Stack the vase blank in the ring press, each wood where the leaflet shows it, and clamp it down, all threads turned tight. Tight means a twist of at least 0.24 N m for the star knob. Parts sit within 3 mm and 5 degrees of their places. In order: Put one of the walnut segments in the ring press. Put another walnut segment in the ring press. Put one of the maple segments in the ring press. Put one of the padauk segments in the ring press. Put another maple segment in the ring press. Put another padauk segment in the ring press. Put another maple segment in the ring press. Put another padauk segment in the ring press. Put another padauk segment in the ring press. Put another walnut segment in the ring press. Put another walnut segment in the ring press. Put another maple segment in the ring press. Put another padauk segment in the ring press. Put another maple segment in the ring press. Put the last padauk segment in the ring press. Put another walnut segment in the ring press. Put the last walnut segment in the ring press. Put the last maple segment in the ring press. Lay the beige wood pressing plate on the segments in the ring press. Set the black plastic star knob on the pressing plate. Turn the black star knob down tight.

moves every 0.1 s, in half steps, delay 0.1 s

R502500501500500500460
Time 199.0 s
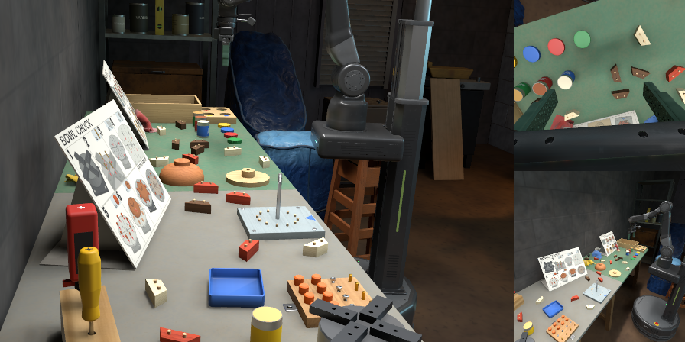C517 R477558777500600500502500400110e561460769

R496506505500500500460
R488514515500498500460
R475528531499486497500
R464544546496470492500
R457554552496454488461
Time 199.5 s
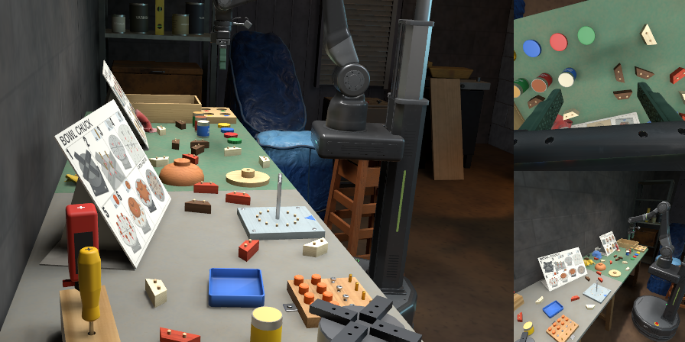C517 R471566785505600498518498402063e551463771

R459552553497442486500
R463548553497436484500
R466546551500432483500
R464546551504432484500
R464546551506432483500
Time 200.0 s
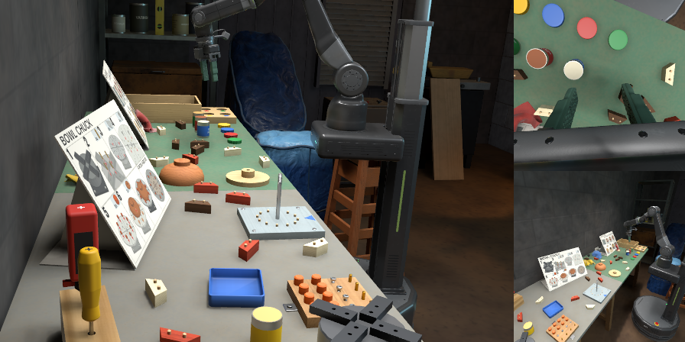C517 R460580800520598506572489431056e528475775

R463546554508432484500
R462548556510432485500
R460546556511432487500
R458546555515432488500
R456546556516432491500
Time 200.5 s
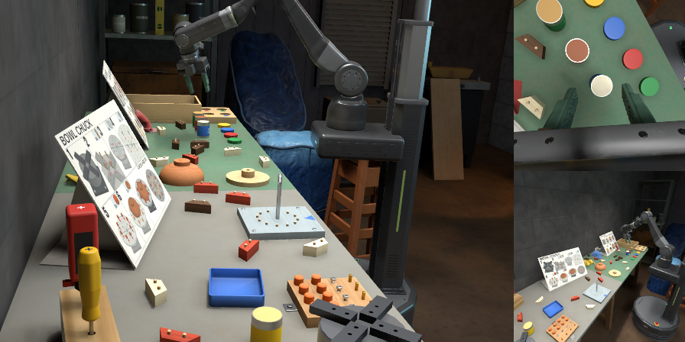C517 R449593815523592530597480487056e512489777

R454546555517432494500
R453546557518432496500
R451548557518432498500
R447550557516440502500
R445550556514450503500
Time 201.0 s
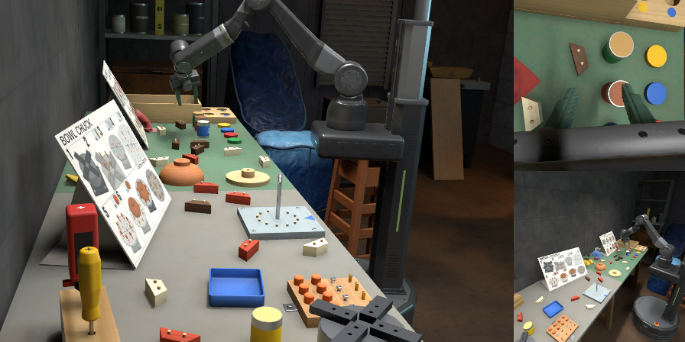C517 R435607832501585552587474541056e503499780

R456544550509468503500
R470532534505484504500
R485516518
hold
hold
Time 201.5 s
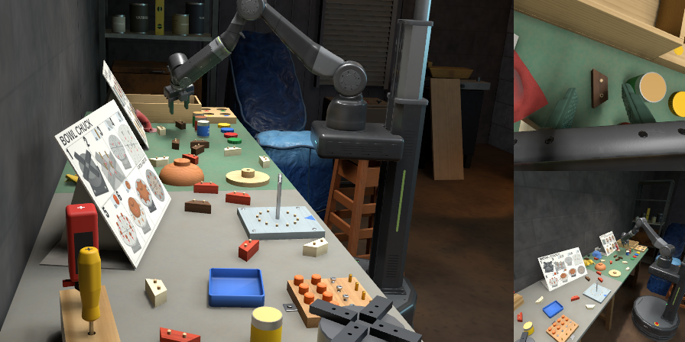C517 R429614839494584555583473550056e499506785

hold
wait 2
R503496499
hold
hold
R503500499499500502492
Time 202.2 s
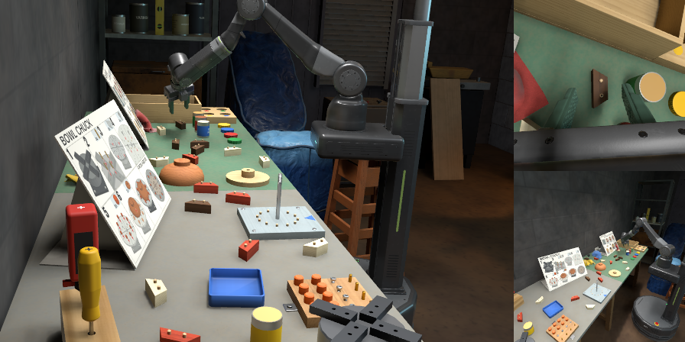C517 R429613838494584555583474550056e499506785

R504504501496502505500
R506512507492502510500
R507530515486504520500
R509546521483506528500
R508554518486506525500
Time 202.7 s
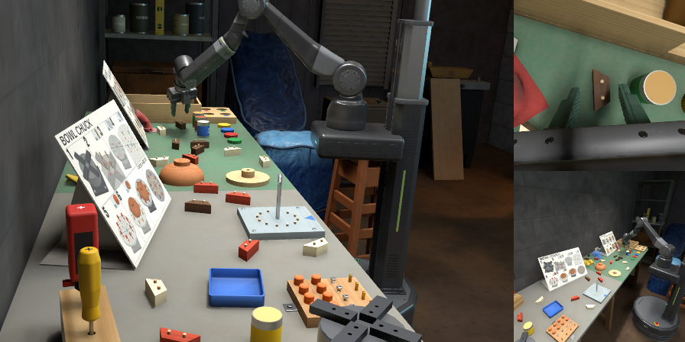C517 R430622842481587546587493548048e500505790

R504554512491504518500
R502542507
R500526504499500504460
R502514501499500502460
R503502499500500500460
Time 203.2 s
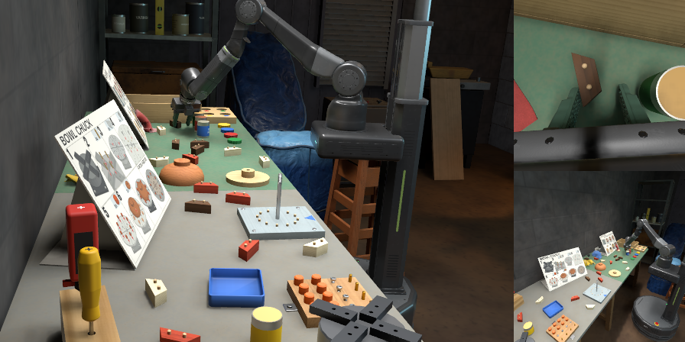C517 R431631844477587544588500547040e498510794

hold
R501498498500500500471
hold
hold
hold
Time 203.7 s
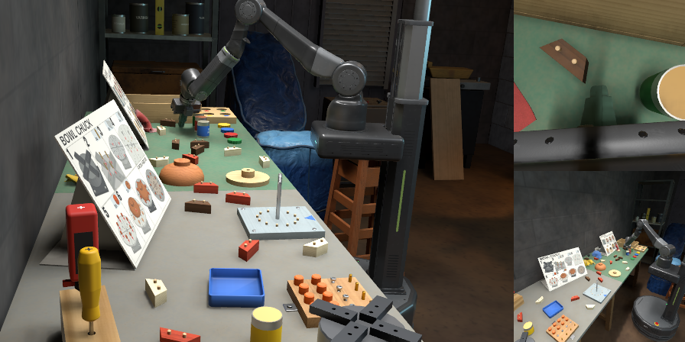C517 R430631844477587544588500547000e498510794

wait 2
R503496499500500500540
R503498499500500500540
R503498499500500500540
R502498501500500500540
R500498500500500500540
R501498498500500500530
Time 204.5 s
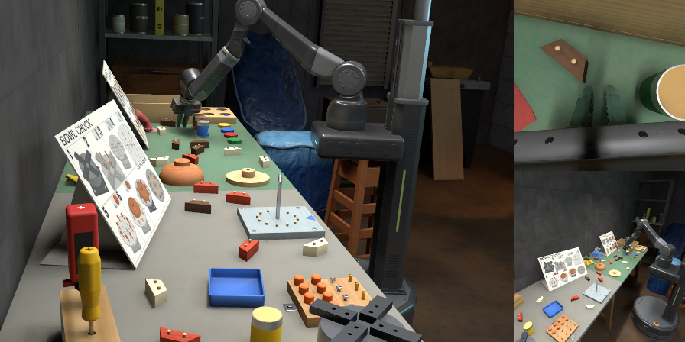C517 R430630844477587544588500547044e498510794

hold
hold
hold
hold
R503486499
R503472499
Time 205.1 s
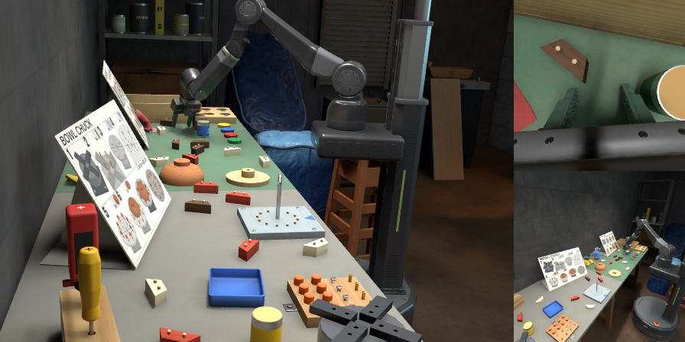C517 R430628844477587544588500547056e499509794

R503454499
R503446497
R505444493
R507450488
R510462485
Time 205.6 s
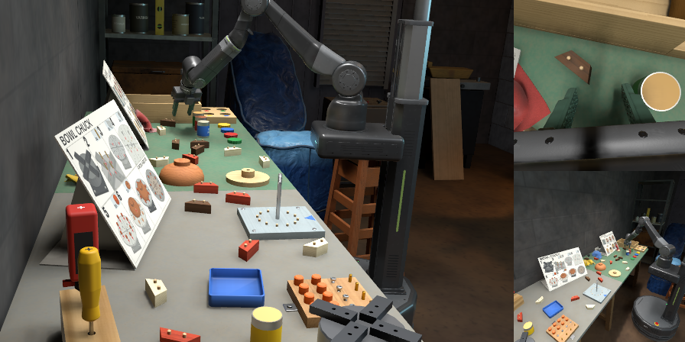C517 R431616842477587544588500547056e504500791

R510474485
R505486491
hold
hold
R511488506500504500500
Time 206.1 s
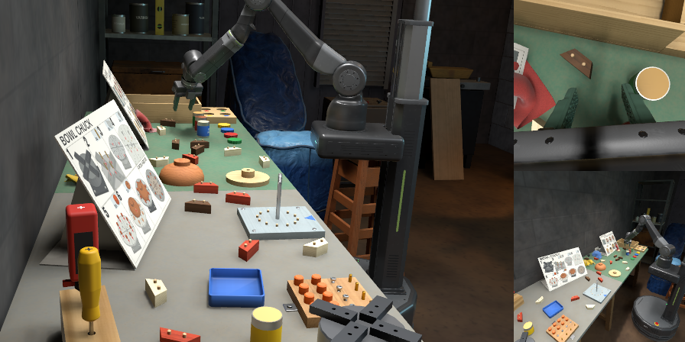C517 R432613840477587544588500547056e506498790

R520478516499512502500
R534474530501530503500
R546478538499550502500
R546484536499562502500
R542488531500568500500
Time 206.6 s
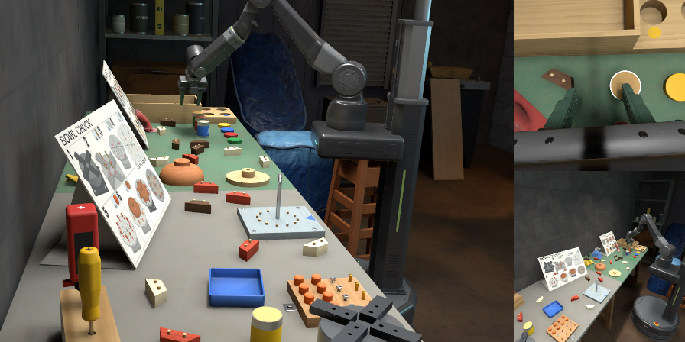C517 R443607849495587549600502507056e508495792

R537492527502572501500
R534492523501572503500
R534494519501572503500
R532492518502570501500
R532494516502570501500
